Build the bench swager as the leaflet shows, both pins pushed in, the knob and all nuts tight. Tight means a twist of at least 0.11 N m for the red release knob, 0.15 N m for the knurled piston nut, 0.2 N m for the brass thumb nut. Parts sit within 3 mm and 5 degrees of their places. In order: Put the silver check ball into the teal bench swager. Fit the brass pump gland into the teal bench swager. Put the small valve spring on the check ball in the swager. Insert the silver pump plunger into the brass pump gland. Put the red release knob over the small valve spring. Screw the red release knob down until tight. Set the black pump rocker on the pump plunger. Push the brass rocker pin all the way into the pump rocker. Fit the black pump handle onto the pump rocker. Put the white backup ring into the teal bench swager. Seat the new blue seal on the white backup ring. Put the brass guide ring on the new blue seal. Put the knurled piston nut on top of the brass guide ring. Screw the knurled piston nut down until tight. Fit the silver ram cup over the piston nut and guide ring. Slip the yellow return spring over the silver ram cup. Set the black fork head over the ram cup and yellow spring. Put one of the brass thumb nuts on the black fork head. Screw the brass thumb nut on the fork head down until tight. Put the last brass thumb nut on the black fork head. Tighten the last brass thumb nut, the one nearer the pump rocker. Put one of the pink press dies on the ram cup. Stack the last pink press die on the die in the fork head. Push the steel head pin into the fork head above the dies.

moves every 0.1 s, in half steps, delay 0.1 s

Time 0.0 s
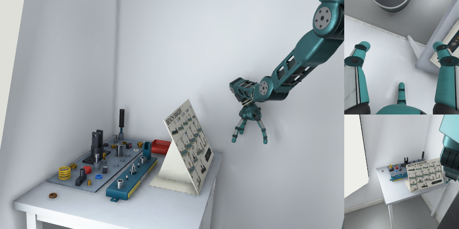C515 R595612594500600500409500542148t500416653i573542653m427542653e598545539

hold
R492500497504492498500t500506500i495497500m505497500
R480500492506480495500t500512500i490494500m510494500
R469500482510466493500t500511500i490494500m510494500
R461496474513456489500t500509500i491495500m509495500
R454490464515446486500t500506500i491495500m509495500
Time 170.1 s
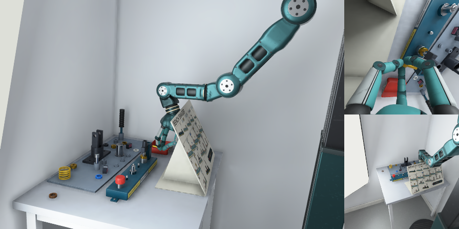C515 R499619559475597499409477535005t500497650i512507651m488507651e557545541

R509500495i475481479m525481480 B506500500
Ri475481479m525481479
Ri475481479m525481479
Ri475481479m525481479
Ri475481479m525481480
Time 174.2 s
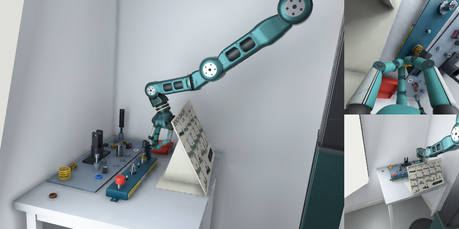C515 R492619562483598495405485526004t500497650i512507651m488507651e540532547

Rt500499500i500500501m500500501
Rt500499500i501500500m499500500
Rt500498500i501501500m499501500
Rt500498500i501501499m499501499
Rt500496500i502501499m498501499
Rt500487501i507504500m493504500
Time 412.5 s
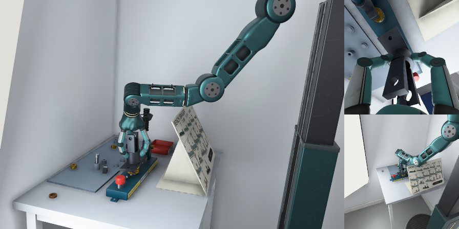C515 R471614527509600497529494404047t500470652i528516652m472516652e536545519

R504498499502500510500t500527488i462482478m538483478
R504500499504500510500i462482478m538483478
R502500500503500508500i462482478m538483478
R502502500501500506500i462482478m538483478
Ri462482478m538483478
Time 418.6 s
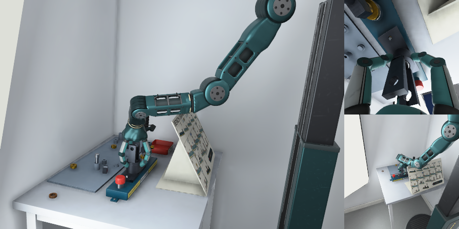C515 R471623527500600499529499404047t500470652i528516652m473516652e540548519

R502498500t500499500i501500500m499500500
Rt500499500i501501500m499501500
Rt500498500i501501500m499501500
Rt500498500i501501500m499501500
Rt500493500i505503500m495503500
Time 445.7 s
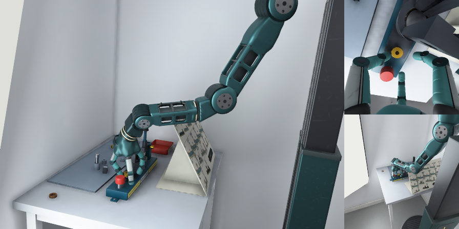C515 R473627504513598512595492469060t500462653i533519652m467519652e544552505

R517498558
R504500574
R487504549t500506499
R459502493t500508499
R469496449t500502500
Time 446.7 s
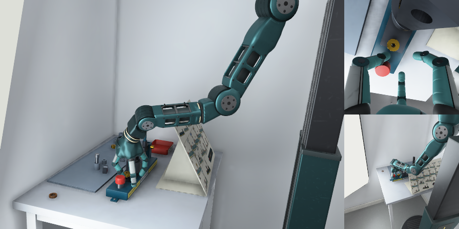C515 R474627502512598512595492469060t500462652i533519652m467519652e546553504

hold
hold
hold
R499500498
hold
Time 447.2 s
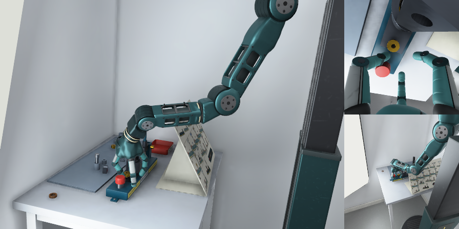C515 R474627502513598512595492469060t500462652i533519652m467519652e546553504

hold
hold
hold
R507500523
R512500549
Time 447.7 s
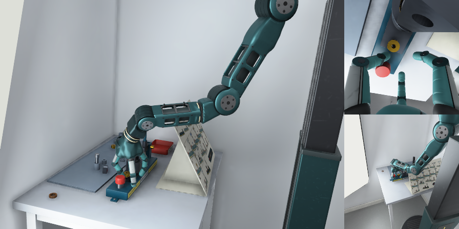C515 R474627503512598512595492469060t500462652i533519652m467519652e546552504

R510500564
R503500568
R480502526t500507499
R456500475t500506499
R480498439t500501500
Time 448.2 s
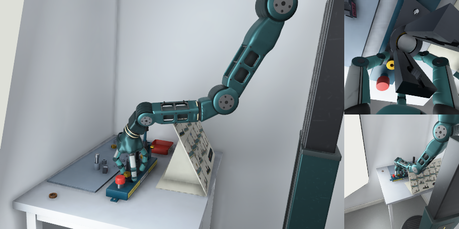C515 R471627513512599512595492469060t500461652i533519652m467519652e546553508

R525502437
R542502480
R530498533
R512498563
R499502571
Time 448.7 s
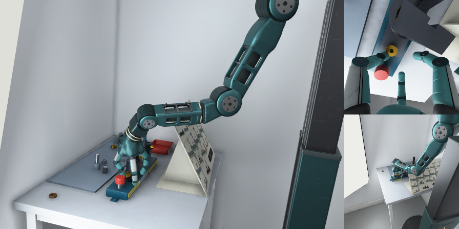C515 R474627506511599511595493470063t500457653i533519652m467519652e548553506

R478504531t500508499
R456500477t500506499
R482496438t500501500
R525500437
R541502482
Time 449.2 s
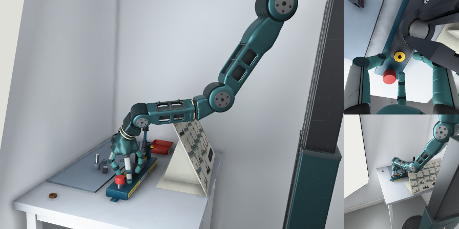C515 R470627506513598512595492469060t500462652i533519652m467519652e542551505

R528500533
R512498563
R499502569
R477504529t500508499
R455500475t500506499
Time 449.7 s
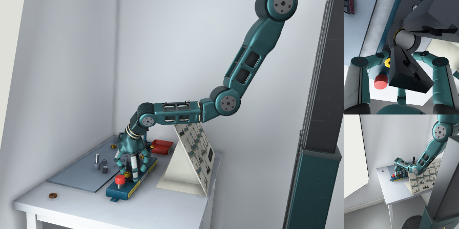C515 R474628514513598512595492469061t500460653i533519652m467519652e548554508

R483496440t500501500
R526500438
R541502482t500499500
R528500533
R512498563
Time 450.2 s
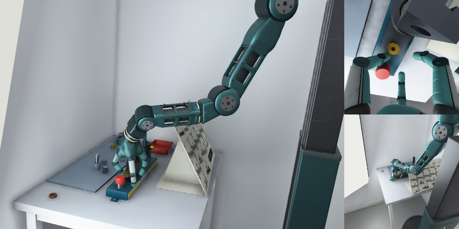C515 R474627505512598512595492469060t500462653i533519652m467519652e546553505

R501502568
R479504529t500508499
R455500475t500506499
R481496441t500501500
R526500438
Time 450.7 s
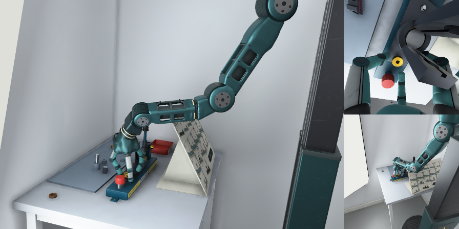C515 R469627510512599512595492469059t500463652i533519652m467519652e542551507

R541502482
R528500533
R512498563
R499502569
R478504531t500508499
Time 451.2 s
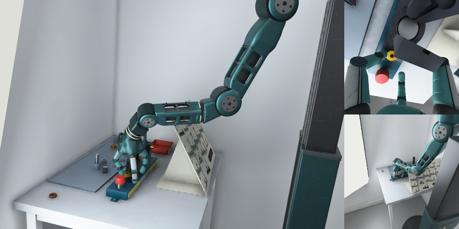C515 R474627511512599512595492470064t500455654i533519652m467519652e548554507

R456500475t500506499
R483496440t500501500
R526500438
R543502482t500499500
R528500532
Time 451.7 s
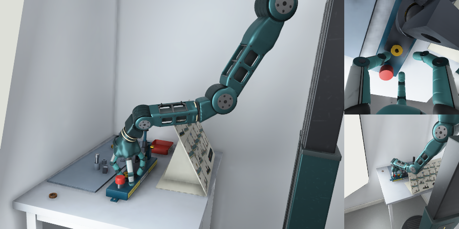C515 R473628504512598512595492469060t500462653i533519652m467519652e544552504

R510498564
R504502574
R507504552t500507499
R504500520t500505499
Rt500501500
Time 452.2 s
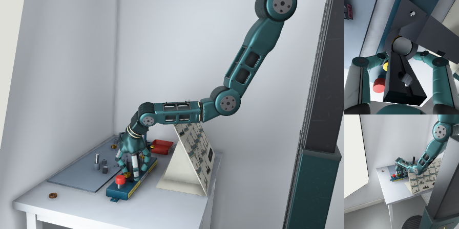C515 R475628516512599512595492469060t500461653i533519652m467519652e548554509

hold
R492500494
R469500478
R452500457
R481500441
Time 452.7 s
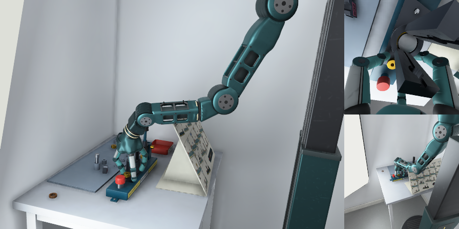C515 R471627512512598512595492469060t500462653i533519652m467519652e546553508

R527500442
R544500481
R530498531
R511500561
R499502569
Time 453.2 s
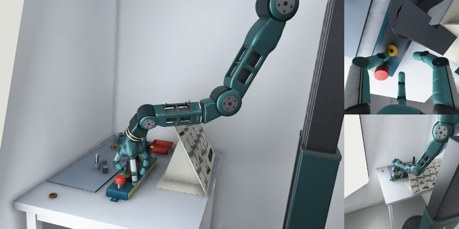C515 R474627506511599511595493470063t500458653i533519652m467519652e548553506

R478504533t500507499
R457500479t500506499
R481496441t500502500
R525500437t500500499
R542502480t500499500
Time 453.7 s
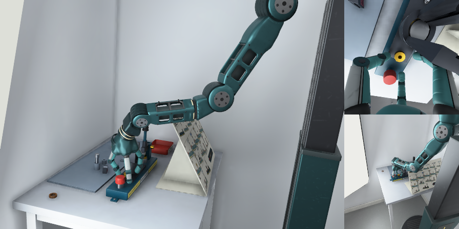C515 R470627506513598512595492469059t500463653i533519652m467519652e541550505

R528500532
R510498564
R499502569
R478504531t500507499
R455500475t500505499
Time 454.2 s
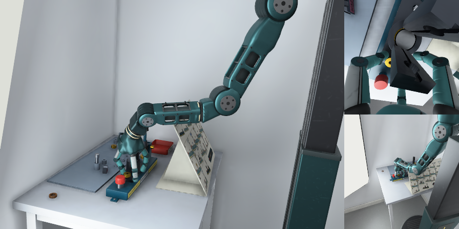C515 R474628514513598512595492469061t500460653i533519652m467519652e548553508

R482496438t500501500
R526500438
R541502482
R528500533
R512500563
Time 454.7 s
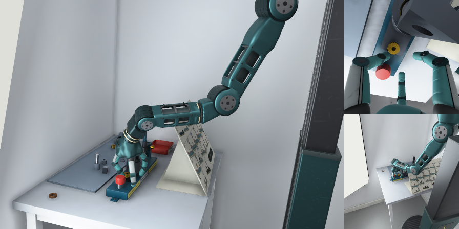C515 R474627505512598512595492469060t500462653i533519652m467519652e546553505

R499502569
R477504527t500508499
R455500475t500505499
R483496440t500501500
R526500438
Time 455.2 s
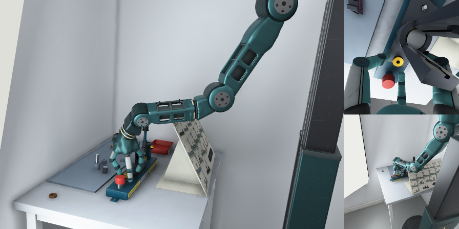C515 R469627510512599512595492469059t500463652i533519652m467519652e542551507

R541502482t500499500
R528498533
R512498563
R499502569
R477504527t500508499
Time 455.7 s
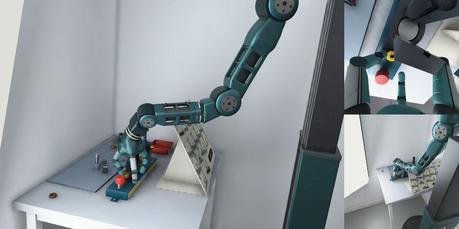C515 R474627511512599512595492470064t500456653i533519652m467519652e548553507

R455500473t500505499
R482498438t500501500
R526500438
R541502482
R528498533
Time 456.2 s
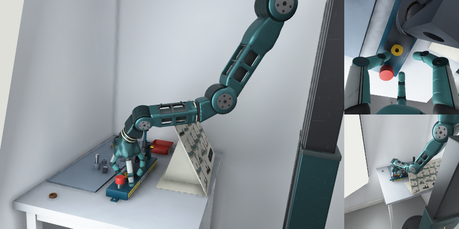C515 R473628503513598512595492469060t500462652i533519652m467519652e544551504

R512498563
R499502569
R477504529t500508499
R455500475t500505499
R482498438t500501500
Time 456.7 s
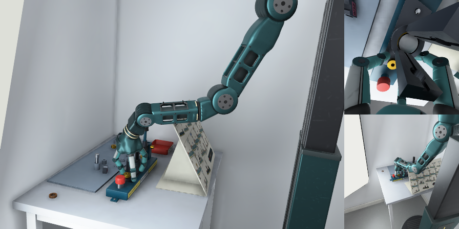C515 R471628513512599512595492469060t500462653i533519652m467519652e546553508

R525500435
R536502458t500499500
hold
R502498501
hold
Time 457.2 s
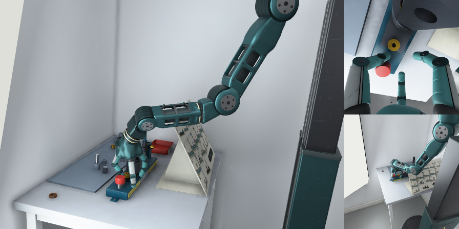C515 R474628502512598512595492469060t500462652i533519652m467519652e546552504

hold
hold
R507500523
R512500551
R510500566
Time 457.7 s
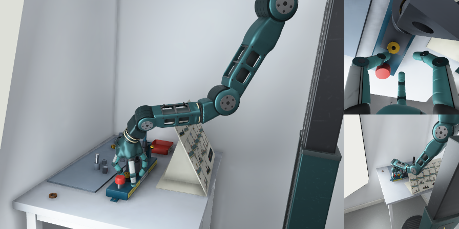C515 R474628505512598512595492469060t500462652i533519652m467519652e546552504

R500500566
R479504529t500506499
R456500477t500505499
R481498441t500501500
R525500437
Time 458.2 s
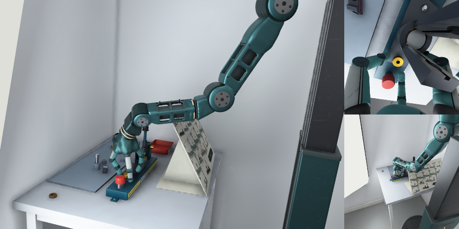C515 R469628510512599512595492469060t500462652i533519652m467519652e542551507

R541502478
R528498532
R512498563
R499500569
R478504541
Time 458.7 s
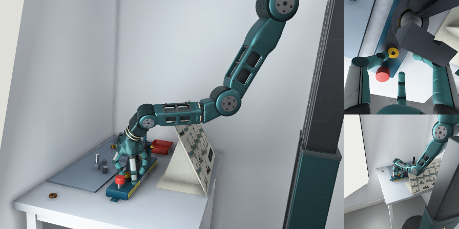C515 R473627509511599512595493471063t500457653i533519652m467519652e548553506

R458502485t500505499
R482498445t500501500
R525498437
R543502475
R527498530t500499500
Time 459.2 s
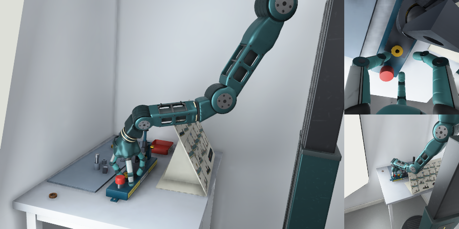C515 R472628504512598512595492469060t500462652i533519652m467519652e543551504

R510498564
R498500571
R476502548
R463504496
R484496451t500501500
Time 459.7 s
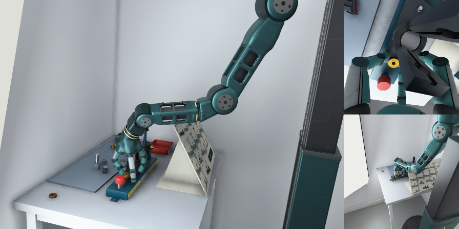C515 R471628512513599512595492470060t500461652i533519652m467519652e545553508

R528498438
R542502473
R526500526
R509500562
R497500570
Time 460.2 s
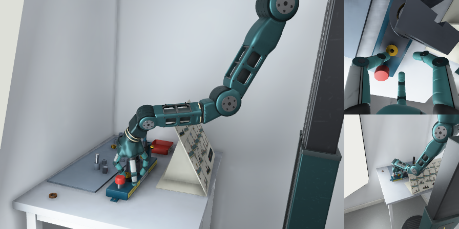C515 R474627506511599511595493470060t500462652i533519652m467519652e547553506

R476502548
R464500520t500495501
R489498470t500499500
R528498446
R542502471
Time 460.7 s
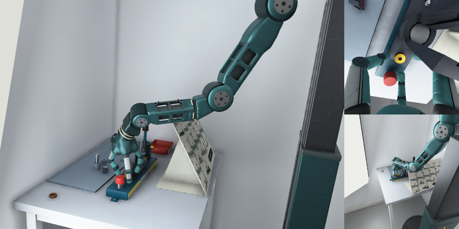C515 R470628508513599511595491469060t500461652i533519652m467519652e541550506

R526498517t500501500
R512496555500500500500
R505494567
R489494541
R477496492
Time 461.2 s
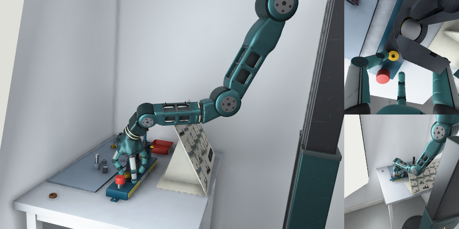C515 R473627511512599512595492471062t500458653i533519652m467519652e548554507

R474494468t500504499
R487496475t500501500
hold
R498500494t500499500
Rt500502500i498499500m502499500
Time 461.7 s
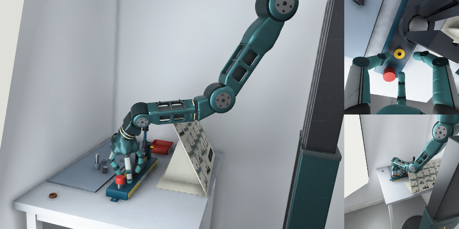C515 R469626507512598512595492469060t500462652i533519652m467519652e542551505

R503492512497510503500t500505500i496497500m504498500
R505486517497522505500m504498500
R503482518495532505500t500505500i496497500m504498500
R501484518496540507500t500501500i499499500m501499500
R497488520496546507500t500504499i494497498m506497498
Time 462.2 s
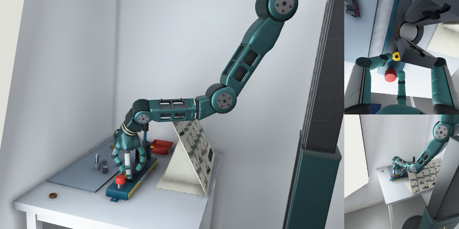C515 R470623510510599507589494454049t500468652i528516652m471517652e544552506

R495492520496548507500t500502500i498499500m502499500
R490496515496548507500t500504499i495497499m505497499
R488502510496548507500t500509497i489494496m511494496
R487506504495546505500t500499501i501500501m500500501
R487508498497542505500
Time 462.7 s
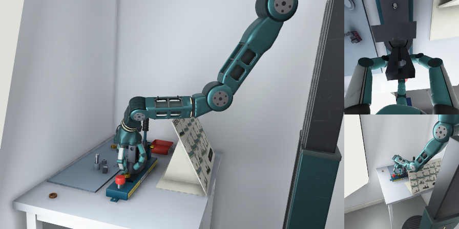C515 R468622513505600500562497421032t500475650i520512650m479512650e541550507

R488510495499536504500
R492510494499526502500
R497506497498514501500
hold
hold
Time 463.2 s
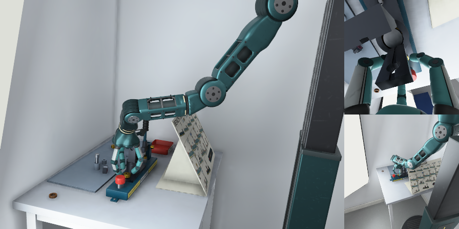C515 R466625512503600497541496409043t500470653i526515653m474515653e534547506

hold
hold
hold
R501498502
hold
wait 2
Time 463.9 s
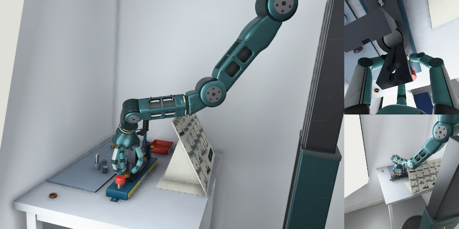C515 R466624513503600497542496409043t500470653i526515653m474515653e535547506

R500508500
R500516500
R500520500
R500518500
R502512499
hold
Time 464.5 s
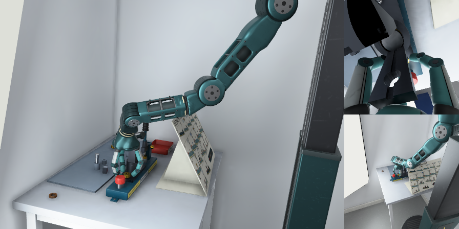C515 R466628512503600497542496409043t500470653i526515653m474515653e533546506

hold
Rt500506500i495497500m505497500
hold
Rt500506500i495497500m505497500
Rt500506500i495497500m505497500
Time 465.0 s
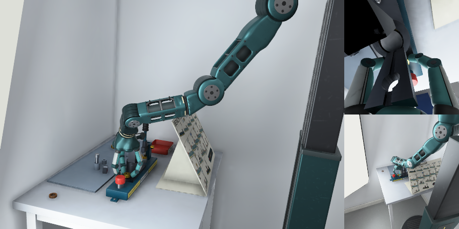C515 R466628512503600498542497409034t500475653i522513653m478513653e533546506

Rt500506500i499500500m505497500
Rt500506499i500500499m505497499
Rt500506500m505497500
Rt500505500m505497500
Rt500505500
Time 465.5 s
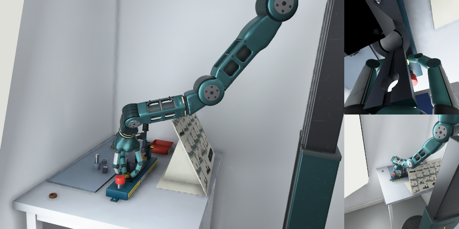C515 R466628512503600498542497409024t500483653i522513653m484509653e533546505

Rt500502498i495497498m503498498
R500502500t500501498
hold
R499502498500488500500i497498499
R499502498499466502500
R498500499499462502500
R498500501499476502500
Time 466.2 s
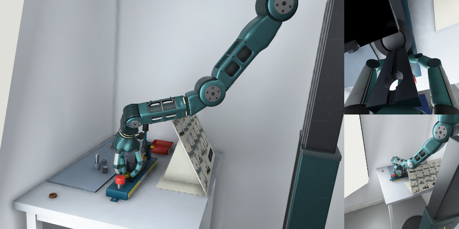C515 R466628512503600498551497414022t500483652i522513652m486508652e535547506

R498502501
Rm502499499
hold
Rt500508497i489493495m509495495
Rt500517491i478487488m521488487
Rt500525484i467481477m530483476
Rt500525484i467480476m531482475
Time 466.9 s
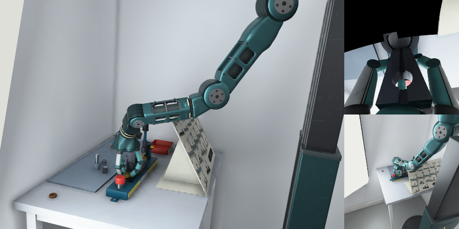C515 R466628512502600498559497420018t500486651i520512652m487507651e538548506

R498500501498510499500
R499500502498526499500i467480476m530483476
R499502502499540498500i466480476m530483476
R501502504499546498500t500523486i466480477m530483476
R502500501500536500500
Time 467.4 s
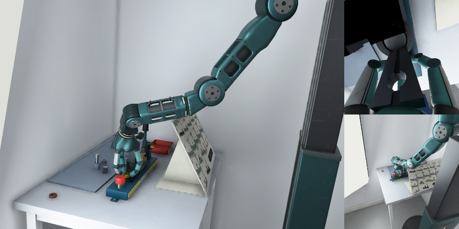C515 R465628513503600498543497410016t500490650i522513652m489506650e534546506

R506500498498520501500t500519488i464479475m528485477
Rt500517489m528485478
R505500495499504502500m528486478
Ri463479474m529486477
Rt501517489m529486478
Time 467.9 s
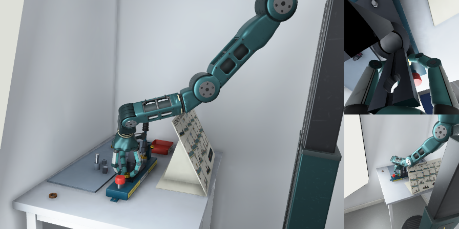C515 R465628513503600498533497406015t500491649i523513653m490506650e529543505

R502498499500500500500t501517489m529487478
Rt501517489m529487478
Rt501517489m530487478
Rt501517489m530488478
R502498499500500500500t501517489m530488477
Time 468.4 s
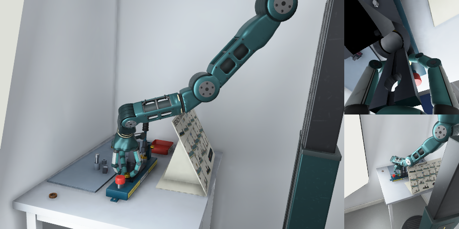C515 R465628513504600498534497406015t500491649i523513653m490506650e529543505

Rt501517489i463479473m530489477
Rt501516490m530489478
Rt501516490i462479473m530489478
R502500499500500500500t501516490i462479473m530489478
Rt501516490i462479473m530490478
Rt501516490i462479472m530490478
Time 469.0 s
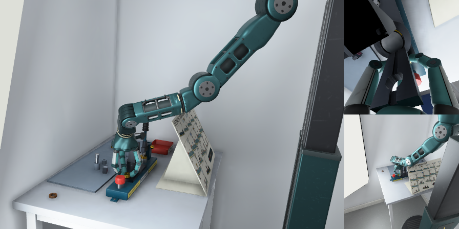C515 R465628513504600499535497406015t500491649i523513653m490506650e529543505

Rt501516490i462479472m530490478
Rt501513493i468482480m524490484
Rt500505497i486493494m510497495
Rt500499500i500500501m499500500
Ri501500500
Rt500499500i501501500m499501500
R500500500t500498499i501501499m499500499
Rt500494500i504502500m495503500
Rt500482501i509505499m487507501
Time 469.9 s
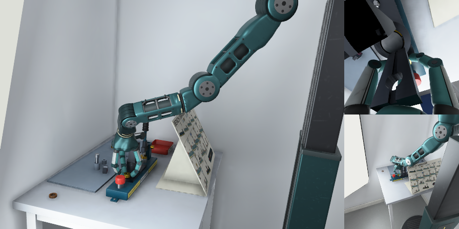C515 R465628513504600499535497406021t500488650i525515653m487508651e529543505

R500500500t500484502i507504499m486508501
Ri503502499m491505501
Rt500496501i498499500
Ri496498501
Ri496497501
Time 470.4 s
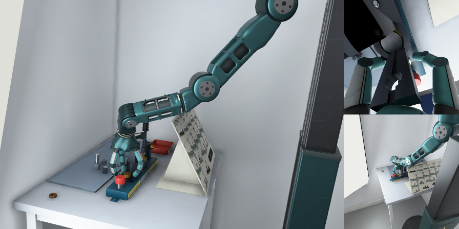C515 R466628513504600499534497406047t500471652i532518652m474515652e529543505

R501500498497496503500i496498500
R505500495497486505500
R505494495499486502500
R503486497
R499478498
